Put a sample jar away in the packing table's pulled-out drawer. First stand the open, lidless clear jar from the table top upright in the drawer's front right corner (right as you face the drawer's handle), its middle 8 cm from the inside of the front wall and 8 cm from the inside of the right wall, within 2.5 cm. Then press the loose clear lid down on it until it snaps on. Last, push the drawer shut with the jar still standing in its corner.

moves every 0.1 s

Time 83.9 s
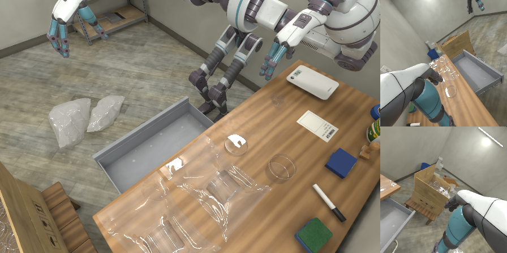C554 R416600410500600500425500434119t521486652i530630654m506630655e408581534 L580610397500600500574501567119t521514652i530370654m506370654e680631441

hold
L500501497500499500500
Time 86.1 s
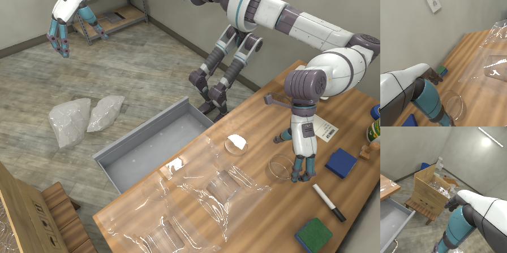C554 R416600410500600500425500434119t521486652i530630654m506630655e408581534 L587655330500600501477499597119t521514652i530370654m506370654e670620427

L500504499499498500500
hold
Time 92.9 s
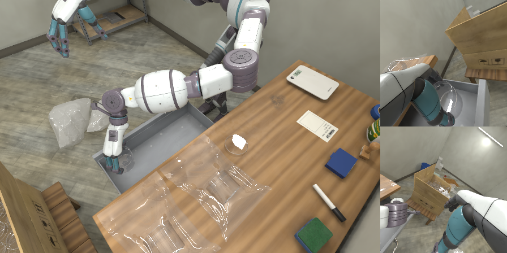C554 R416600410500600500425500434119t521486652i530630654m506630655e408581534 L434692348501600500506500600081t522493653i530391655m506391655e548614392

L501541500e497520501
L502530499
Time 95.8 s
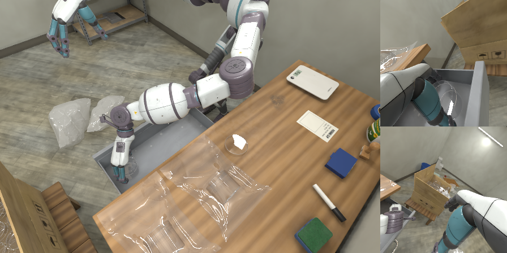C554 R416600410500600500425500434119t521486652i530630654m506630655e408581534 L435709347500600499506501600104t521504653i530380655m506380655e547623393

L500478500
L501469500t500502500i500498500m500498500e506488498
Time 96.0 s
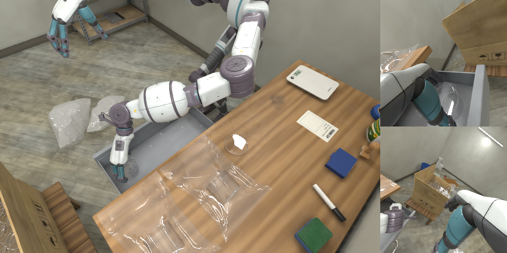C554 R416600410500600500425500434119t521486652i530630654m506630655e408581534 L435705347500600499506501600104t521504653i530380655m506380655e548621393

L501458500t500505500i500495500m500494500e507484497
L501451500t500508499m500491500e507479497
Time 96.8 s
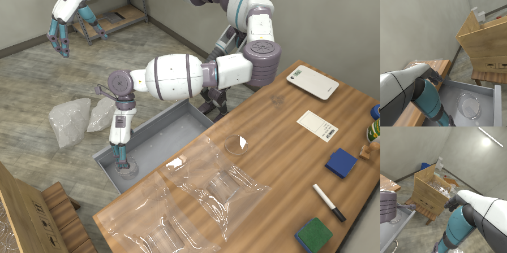C554 R416600410500600500425500434119t521486652i530630654m506630655e408581534 L448668349500600499502501600119t521514652i530370653m506370655e564604390

L552486503501495500500e548497494
L554491503501495499500
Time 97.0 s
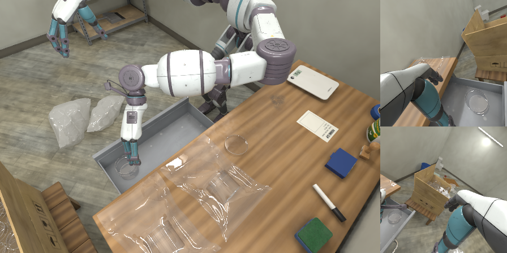C554 R416600410500600500425500434119t521486652i530630654m506630655e408581534 L459665350499600499499501600119t521514652i530370653m506370655e574602389

L554495503501496499500
L554495503501496499500
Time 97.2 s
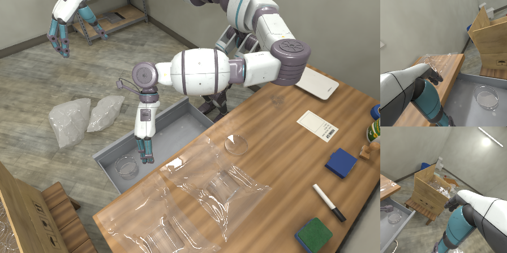C554 R416600409500600500425500434119t521486652i530630654m506630655e408581534 L470663351499600499496501600119t521513652i530370653m506370655e584602388

L554496503501496499500
L555495503501495499500e547505504
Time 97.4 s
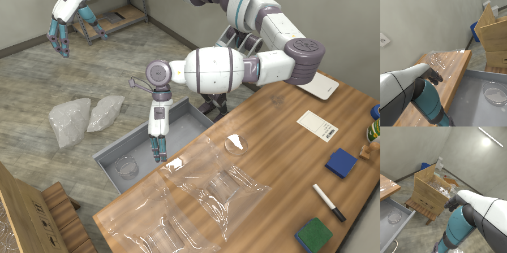C554 R416600410500600500425500434119t521486652i530630654m506630655e408581534 L481662352499600499493501600119t521514652i530370653m506370655e594602389

L555496504501495499500
L554496503501496499500
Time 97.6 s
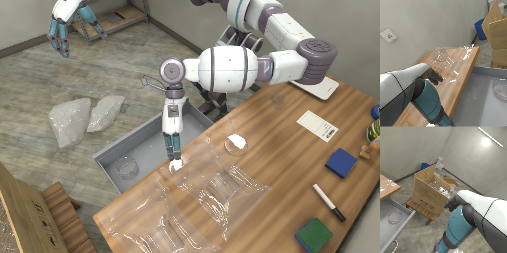C554 R416599410500600500425500434119t521486652i530630654m506630655e408581534 L489661353499600499490501599119t521514652i530370653m506370655e605603391

L554496503501496499500
L554495503501495499500
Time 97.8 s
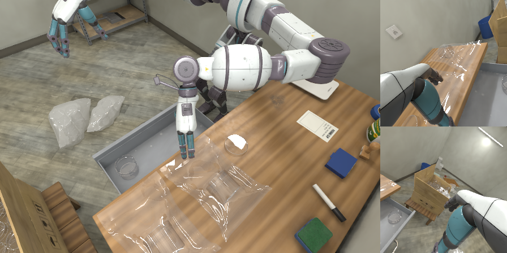C554 R416600410500600500425500434119t521486652i530630654m506630655e408581534 L503660354499600499487501599119t521514652i530370653m506370655e615604393

L554496504501495499500
L554497504501496499500
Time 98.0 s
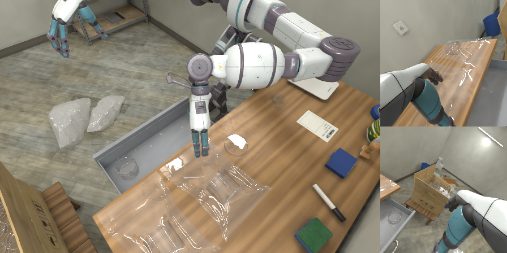C554 R416600410500600500425500434119t521486652i530630654m506630655e408581534 L514659355500600499483501599119t521514652i530370653m506370655e625605396

L554500503501496499500
L554503503501496500500
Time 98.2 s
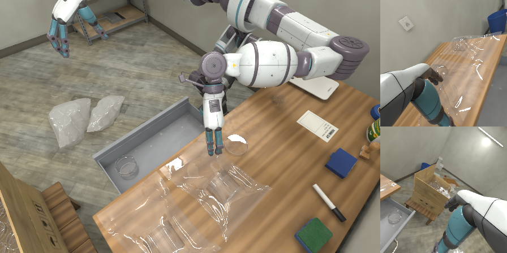C554 R416600410500600500425500434119t521486652i530630654m506630655e408581534 L526659356500600500480500598119t521514652i530370653m506370655e635607401

L552509503501496500500
L549514503
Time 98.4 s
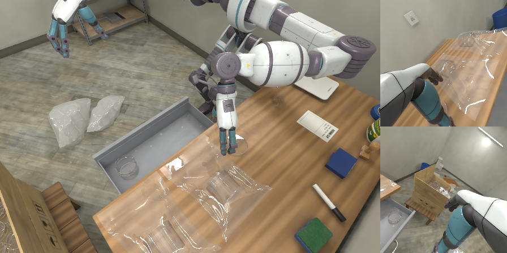C554 R416600410500600500425500434119t521486652i530630654m506630655e408581534 L537660357499600500478500598119t521514652i530370653m506370655e644610406

L540518503500498499500
L531520502
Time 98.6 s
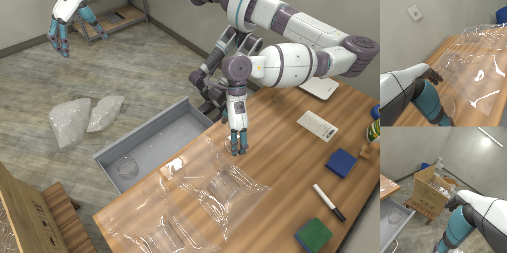C554 R416600410500600500425500434119t521486652i530630654m506630655e408581534 L546664358499600500477500597119t521514652i530370653m506370655e652613411

L520517501
L512512501
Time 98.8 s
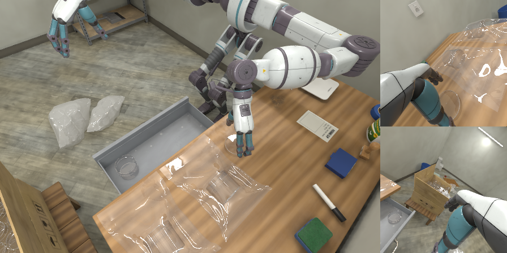C554 R416600410500600500425500434119t521486652i530630654m506630655e408581534 L550667358500600500476500597119t521514652i530370653m506370655e656614414

L505506501
hold
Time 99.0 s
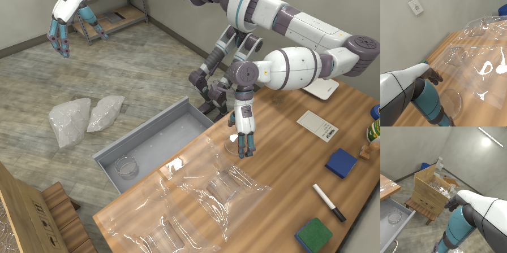C554 R416600410500600500425500434119t521486652i530630654m506630655e408581534 L552669359500600500476500597119t521514652i530370653m506370655e657615415

hold
hold
L500504499
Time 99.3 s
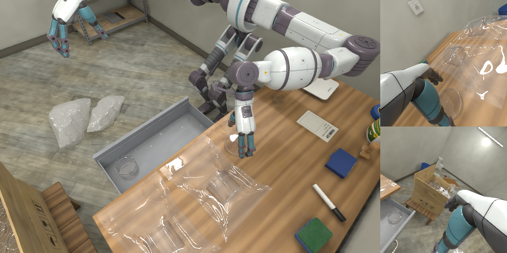C554 R416600410500600500425500434119t521486652i530630654m506630655e408581534 L552669359500600500476500597119t521514652i530370653m506370655e657615415

L500510499
L501517499
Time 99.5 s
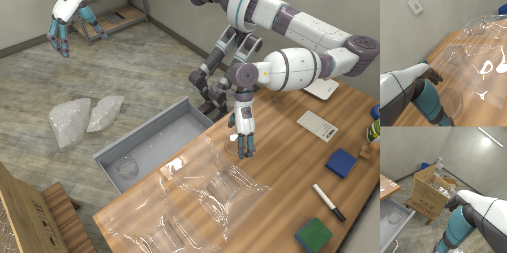C554 R416600410500600500425500434119t521486652i530630654m506630655e408581534 L552670359500600500476500597119t521514652i530370653m506370655e657615415

L502522499t500493502i500502501m500502500
L502520499t500490502i500505502m500505500
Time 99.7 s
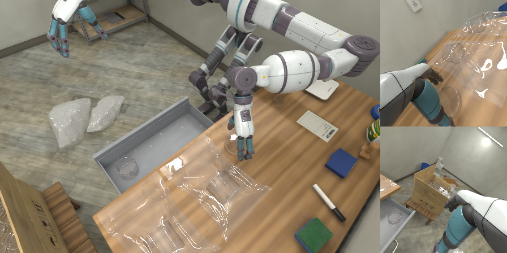C554 R416600410500600500425500434119t521486652i530630654m506630655e408581534 L552675358500600500476500597119t521512652i530370654m506370655e657615415

L501514499
Li500505501m500505500
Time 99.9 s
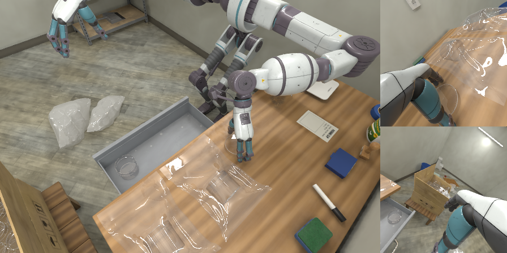C554 R416600410500600500425500434119t521486652i530630654m506630655e408581534 L552679358500600500476500597110t521505654i530375655m506374655e657616415

Lt500497500i500502500m500505500
Li500499499m500505500
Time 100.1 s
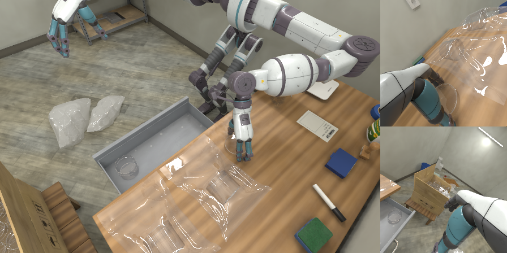C554 R416600410500600500425500434119t521486652i530630654m506630655e408581534 L552679358500600500476500597104t521503654i530381657m506377655e657616415

Lt500498499i500496498m500505500
Lt500498500i500495498m500505500
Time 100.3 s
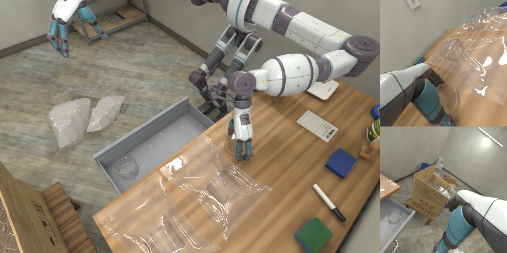C554 R416600410500600500425500434119t521486652i530630654m506630655e408581534 L552679358500600500476500597101t521502654i530382657m506379655e657616415

Lt500497500i500494498m500505500
Lt500496500i500490498m500505500
